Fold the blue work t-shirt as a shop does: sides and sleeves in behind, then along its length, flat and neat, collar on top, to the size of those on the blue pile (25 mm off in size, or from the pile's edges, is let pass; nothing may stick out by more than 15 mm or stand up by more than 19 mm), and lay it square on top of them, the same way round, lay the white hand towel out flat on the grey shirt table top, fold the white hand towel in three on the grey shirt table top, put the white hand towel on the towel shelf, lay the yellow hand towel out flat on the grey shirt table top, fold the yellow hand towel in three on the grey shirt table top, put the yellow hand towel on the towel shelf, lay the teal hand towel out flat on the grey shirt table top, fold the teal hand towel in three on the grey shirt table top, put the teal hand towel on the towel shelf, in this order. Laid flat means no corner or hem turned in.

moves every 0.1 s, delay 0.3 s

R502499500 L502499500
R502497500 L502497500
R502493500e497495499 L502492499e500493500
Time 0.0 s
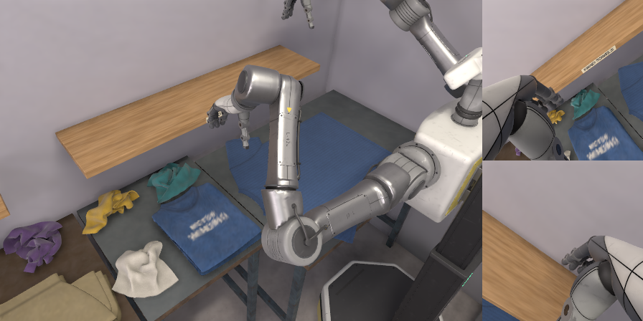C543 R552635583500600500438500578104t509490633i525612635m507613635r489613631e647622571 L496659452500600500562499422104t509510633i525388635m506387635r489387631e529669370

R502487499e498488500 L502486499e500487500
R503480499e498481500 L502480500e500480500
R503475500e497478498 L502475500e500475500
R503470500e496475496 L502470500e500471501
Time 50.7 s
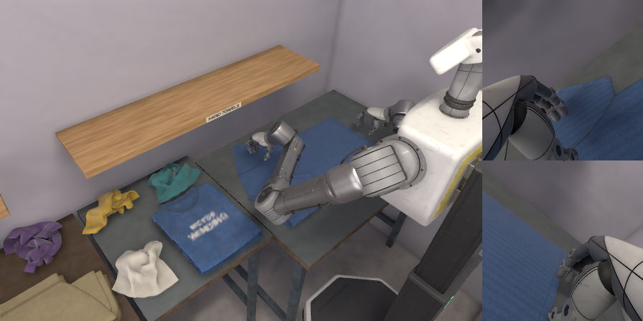C543 R647771601487598516439479576045t514520634i525581635m507581635r489582631e739721519 L524770556496600505562506422051t513482634i525416635m507415635r489415631e528729445

Re505510509 Le495514505
Re504510509 L500499499e495514505
Re504510508 Le495514506
Re503509508 Le496513505
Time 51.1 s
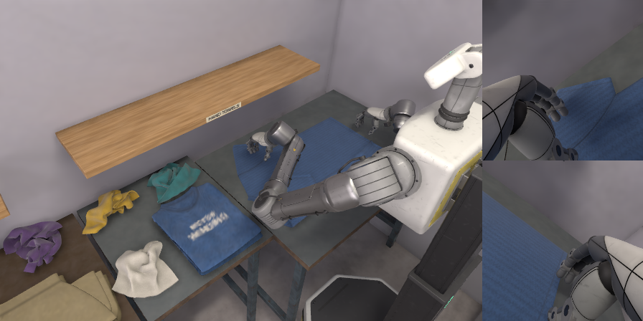C543 R647771601487598516439479576045t514520634i525581635m507581635r489582631e741725521 L524770556496600505562506422051t513482634i525416635m507415635r489415631e526736446

Re503507507 Le497511505
R500499499e502505506 Le498508504
Re501504505 L500500499
hold
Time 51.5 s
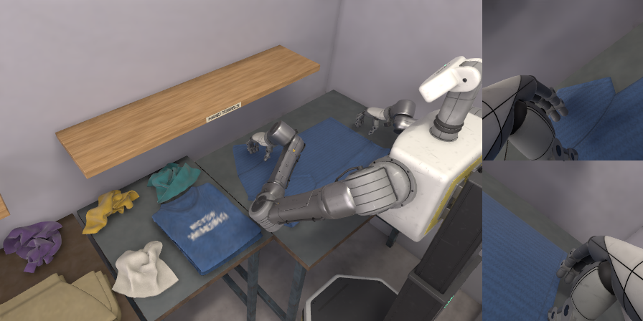C543 R647771601486598516439479577045t514520634i525581635m507581635r489582631e743729524 L524770556496600505562507422051t513482634i525416635m507415635r489415631e524741448

R500500499
Re499502502 Le499501501
L500500498
hold
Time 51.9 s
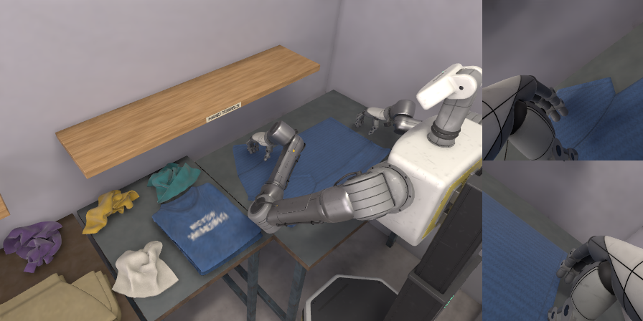C543 R647771601486598516439479576045t514520634i525581635m507581635r489582631e744730525 L524770556496600505562506422051t513482634i525416635m507415635r489415631e523743449

hold
R500499498
hold
R499499501 L498500500
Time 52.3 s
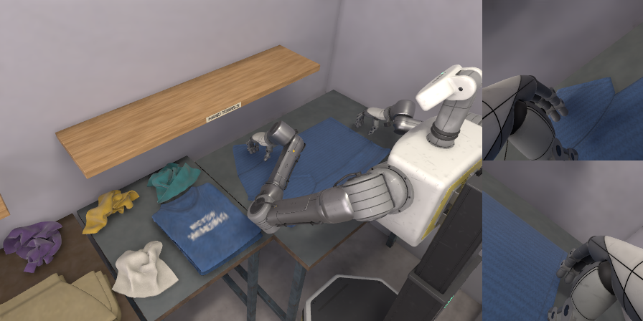C543 R647771601486598516439479576045t514520634i525581635m507581635r489582631e744730525 L524770556496600505562506422051t513482634i525416635m507415635r489415631e523743449

R497498504499500499500m500501500 L496500502
R493499508 L493500506499500499500
R489499513498500498500t500499500i500501500m500501500r500501500 L491500509
R487500516497500498500m500501500 L489500513499500499500
R486499519497500498500t500499500i500502500m500501500r500502500 L488501515499500499500
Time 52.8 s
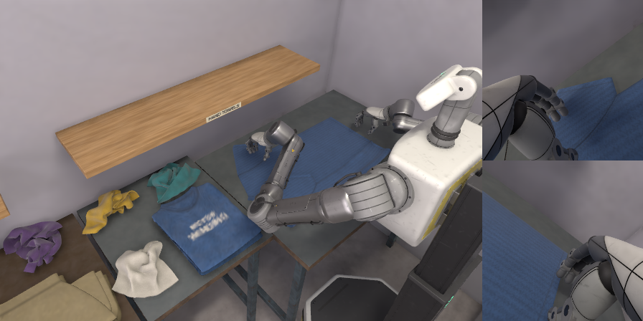C543 R646771602487598515439481577046t514520634i525581635m507582635r489582631e742730528 L522770557496600504562506422051t513482634i525416635m507415635r489415631e523742450

R485500520497500497500t500499500i500501500m500501500r500501500 L485501515499500498500
R483500520497500497500t500498500i500501500m500501500r500501500 L484501515499500499500
R484499520497500497500i500501500m500501500r500501500 L484501514499500499500
R485498520498500498500m500501500 L486502514499500499500
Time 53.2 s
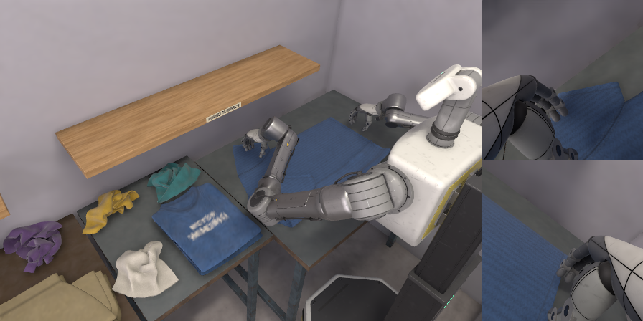C543 R640772610491599510438486577048t513519634i525583635m507583635r488584631e735729537 L517771564498600502562502422051t513482634i525416635m507415635r489415631e523739455

R486499520498500498500t500499500i500501500m500501500r500501500 L486502514499500499500
R485501519497500497500t500499500i500501500m500502500r500501500 L486503514499500499500
R484501519497500497500t500499500i500501500r500502500 L486502514499500499500
R483501519497500497500t500499500i500501500 L486503515499500499500
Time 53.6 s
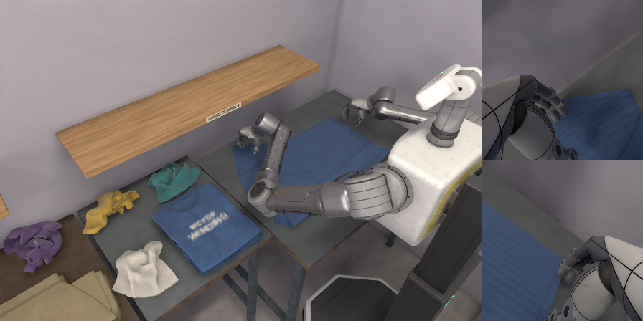C543 R634773619494600506438492578050t513518634i525584635m507584635r488585631e726728546 L511773570500600499562499422051t513482634i525416635m507415635r489415631e524734461

R482502519497500498500t500498500i500502500 L486503515499500499500
R482503519497500498500 L485504514499500499500
R483504517497500497500t500499500i500501500 L486504514499500499500
R484504516498500497500 L488505515499500499500
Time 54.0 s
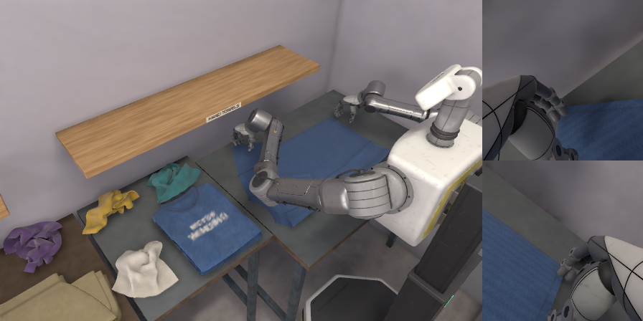C543 R627774627499600500437499578053t513516634i525585635m507586635r488586631e716727554 L505774577502600496562496422051t513482634i525416635m507415635r489415631e526729469

R487506514498500497500 L490506513
R489506512498500498500 L491506510500499499500
R492504508 L494504505
R495501505500500499500 L496500502500500500500
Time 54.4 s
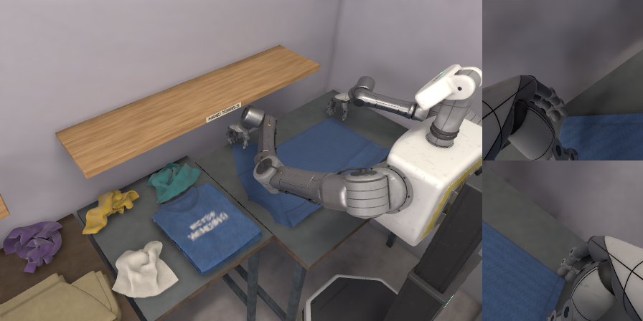C543 R621777634503600496437505578054t513515634i525586635m507586635r488586631e704726560 L500777583504600494562493422051t513482634i525416635m507415635r489415631e530722477

L499499500
L500498499
hold
hold
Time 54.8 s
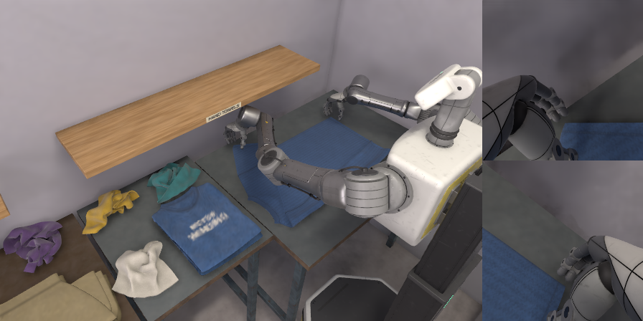C543 R619778637504600494437507578054t513515634i525586635m507586635r488586631e700726562 L498778585505600494562492422051t513482634i525416635m507415635r489415631e533719481

hold
hold
L500499497
hold
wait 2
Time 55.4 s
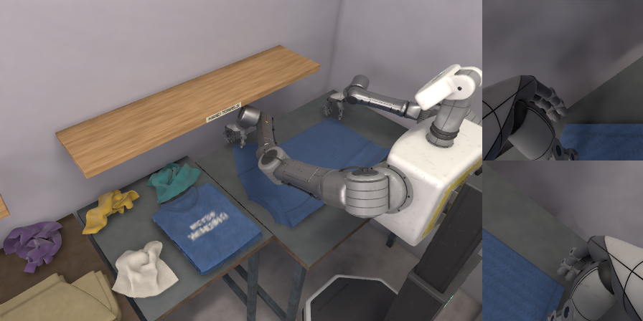C543 R619778637504600494437507578054t513515634i525586635m507586635r488586631e700726562 L498779585505600494562492422051t513482634i525416635m507415635r489415631e533719481

R500500498 L501500497
R500502498 L501501497
R499504498 L501503496501500501500
R499505498500500501500 L501504496
R499505498501500501500 L500506496
R499506498 L500506497t500501500i500499500r500499500
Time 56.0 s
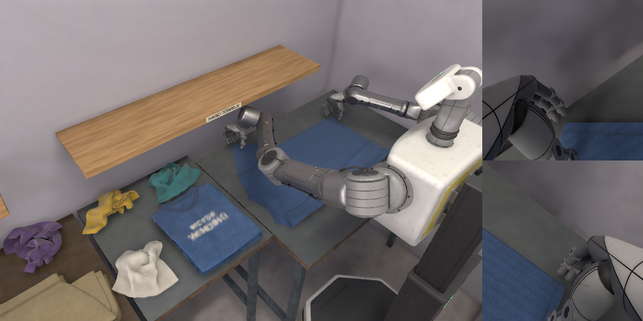C543 R619779637504600494437507578054t513515634i525586635m507586635r488586631e699727562 L498779585505600494562492422051t513482634i525416635m507415635r489415631e533720480

R499507498 L500505497501500500500
R499506498 L500505496
R500504498501500501500 L500504496
R500504498t500502500i500499500m500499500r500498500 L501503496t500498500i500502500m500501500r500502500
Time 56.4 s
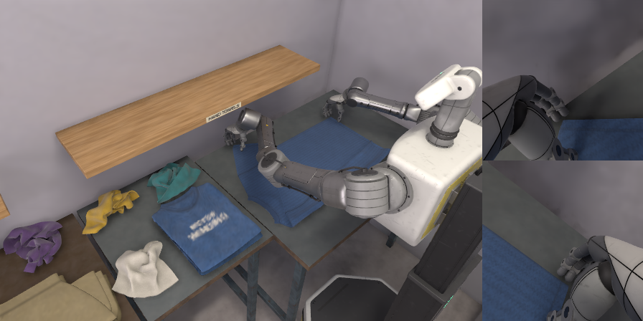C543 R618782637503600495437506578054t513515634i525586635m507586635r488586631e699728561 L498782585504600495562493422051t513483634i525415635m507415635r489415631e533722480

R501503498t500505500i500498500r500495500 L501503496500500500500t500495499r500505500
R501503497t501512499i500494500m500497500r500494500 L501503496t501490499i499506500m499503500r500506500
R502503496499500499500t502522496i499487499m500493499 L502503496t501482497i499511499m499506499
R503502496t503531491i499480497m499489498r500497500 Lt501480496i499514498m500507499r500503500
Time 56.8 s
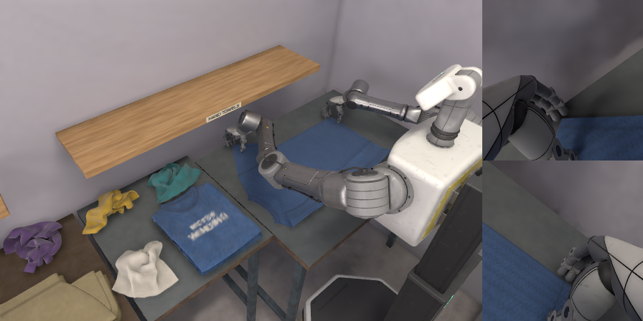C543 R618783637502600497437504578053t513516634i525586635m507585635r488585631e699729560 L498783584503600496562495422051t513482634i525415635m507415635r489415631e533723479

Rt502524492i499480496m499489498r500495500 L502502495498500499500t501482496i499514498m500508499r500504500
R502501497499500499500t499509498i500490498m500492499r500493500 L503501495t500490497i499510498m500507499r500506500
R501500497499500499500t497495504i500499501m500496501r500492500 Lt499499500i500504500m500505500r500506500
R501499497499500499500t497492504r500494500 L502500496499500499500t498503502r500505500
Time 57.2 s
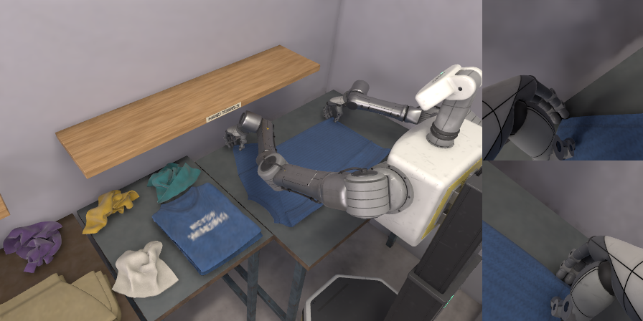C543 R619783636502600496437504578013t518544628i524570633m506576633r488579631e700730560 L498783583503600496562495422022t517462631i524426634m506422634r489421631e532723478

R501499496t497491503i500503501m500501501r500498500 L502500496t498506502i501498501r500502500
R502500496499500499500t497489503i501505501m500502501r500502500 L503501496t497513504i501496502m500498502r500499500
Rt498487503i501506502m500503501r500504500 L503502495499500499500i501496502m500499502
R502501497499500499500t498492503i501504502m500501502r500501500 L503502495t499506502r500501500
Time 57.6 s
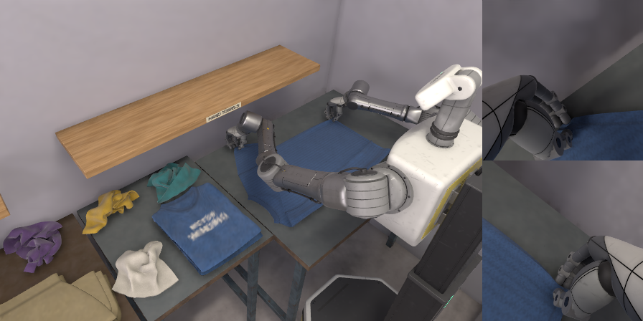C543 R619783636503600495437506578010t518542631i524566633m506570634r488570631e700729560 L499783583504600495562493422013t517459631i524431634m506428634r489428631e532724477

R501501497t500500501m500501501r500497500 L503503495t500499500e499497502
R501502496499500499500t501509499i500499500m500499500r500495500 L503503496498500499500t501491498i500504499m500502499r500505500e500497502
R501502496498500499500t502516496i499494499m500496499r500495500 L503504496498500498500t502483495i499510497m500505498
R502503496498500498500t502522493i499489497m500493498 L504504496498500498500t502476492i498515496m500507498
